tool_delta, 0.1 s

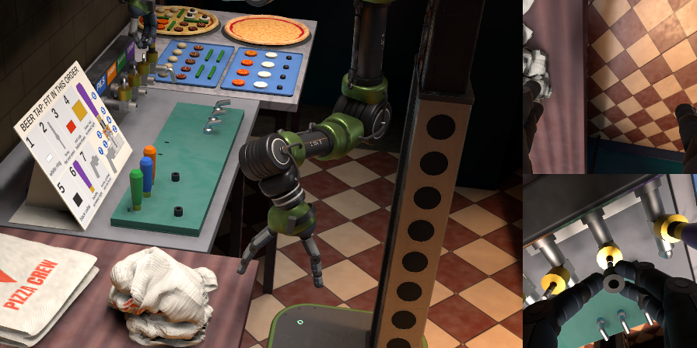R -299 793 2120, 2 100 3, 47 -3 88, 10, tips 0 -13 145, 12 13 146, -12 15 146. L 89 891 1180, -12 98 -15, 99 10 -13, 126, tips 0 75 145, 12 -74 147, -12 -74 147. Base. Camera 994, 3 50 87, 100 -6 0

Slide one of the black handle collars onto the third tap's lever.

R500500502500500500490t500506497i500494498m500494498 L500500500500500500500 B500500500
